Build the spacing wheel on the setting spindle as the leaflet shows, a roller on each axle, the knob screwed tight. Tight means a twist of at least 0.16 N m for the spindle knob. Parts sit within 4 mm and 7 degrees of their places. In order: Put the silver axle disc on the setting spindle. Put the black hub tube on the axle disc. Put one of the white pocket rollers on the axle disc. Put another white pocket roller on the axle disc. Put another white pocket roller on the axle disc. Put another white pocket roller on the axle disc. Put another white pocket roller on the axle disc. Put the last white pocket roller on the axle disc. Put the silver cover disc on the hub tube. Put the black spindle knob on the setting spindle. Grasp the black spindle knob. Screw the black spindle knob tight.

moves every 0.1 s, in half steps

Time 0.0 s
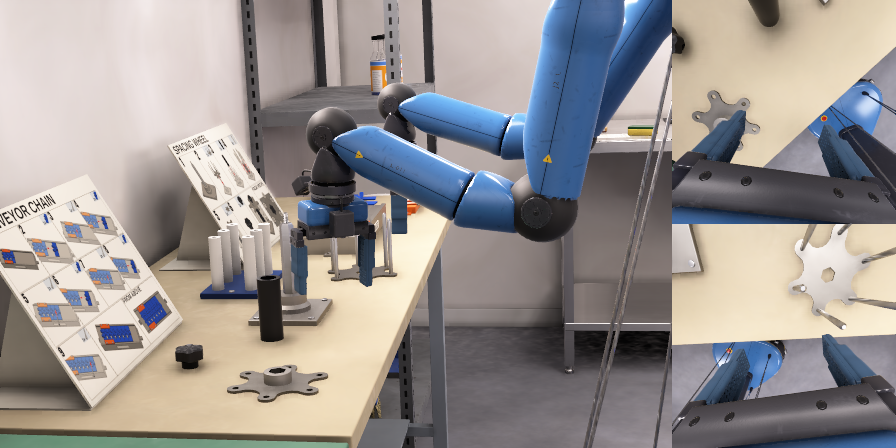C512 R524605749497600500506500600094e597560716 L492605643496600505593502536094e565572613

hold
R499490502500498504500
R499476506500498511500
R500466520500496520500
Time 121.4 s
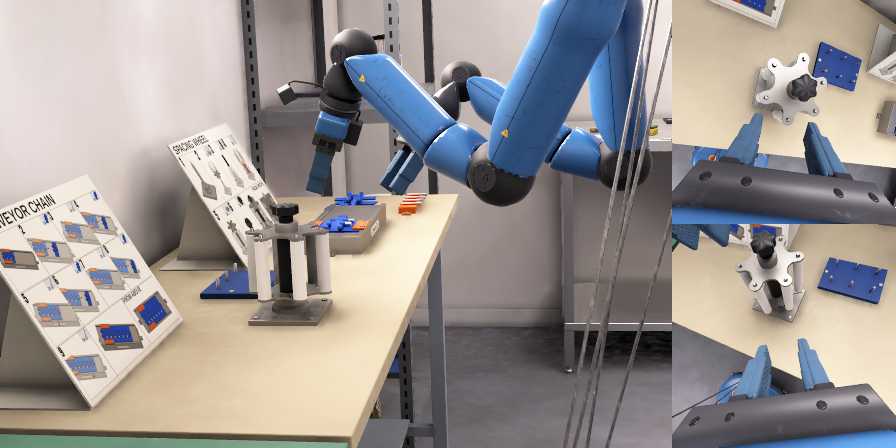C512 R519583726441578478465500594036e618573708 L487573694468591528513475596054e556564634

L521490481512500512500
L512494488508500508500
L504498495
hold
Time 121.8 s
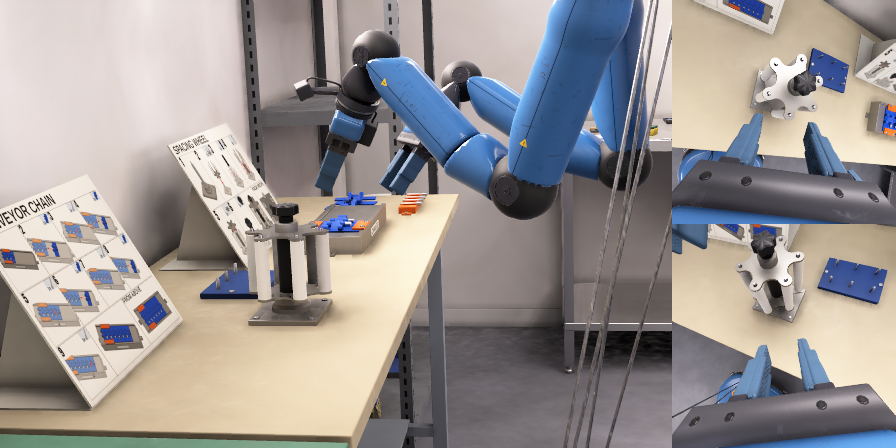C512 R519583726441578479466500594036e618573708 L491571691462586533515470594054e561568629

hold
hold
hold
hold
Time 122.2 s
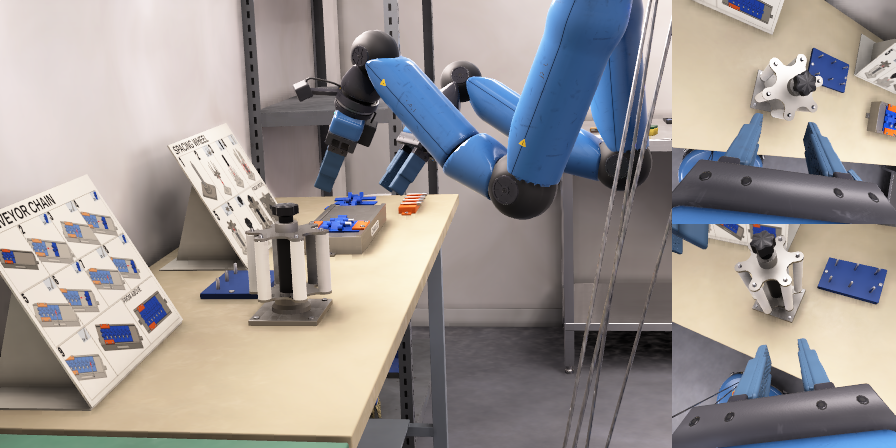C512 R519583726441578479466500594036e618573708 L490571691462587533515471594054e561567629

hold
hold
hold
hold
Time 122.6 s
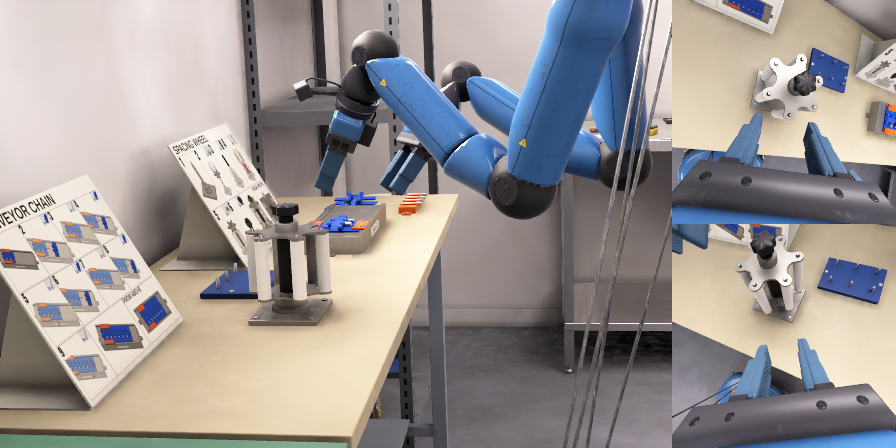C512 R519583726441578479466500594036e618573708 L490571691462587533515471594054e561567629

hold
hold
hold
hold
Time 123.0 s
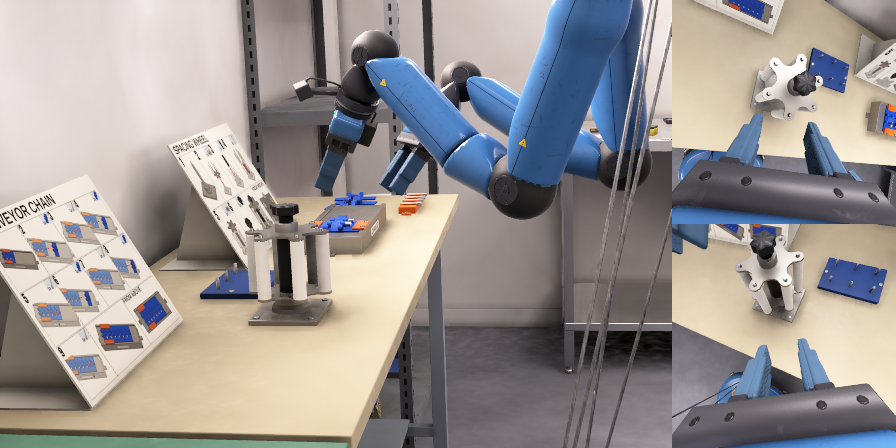C512 R519583726441578479466500594036e618573708 L490571691462587533515471594054e561567629

done
